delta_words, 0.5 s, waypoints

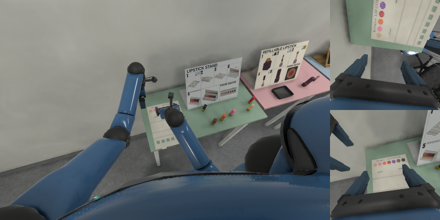R 7 675 419, -17 71 69, 97 0 24, 94. L -136 681 477, -2 100 -5, 24 -4 -97, 94. Base. Camera 892, 0 86 51, 100 0 0

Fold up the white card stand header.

R right 2 down 126 near 1 tipaway 0 L right 2 down 128 near 2 tipaway 0 B500499500
